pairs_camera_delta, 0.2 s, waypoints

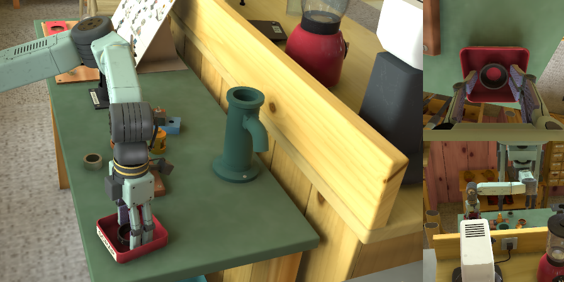R -157 173 982, -8 84 54, 57 48 -66, 65. Camera 718, 8 -83 -54

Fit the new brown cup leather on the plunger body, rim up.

position x=+1 y=-13 z=-8
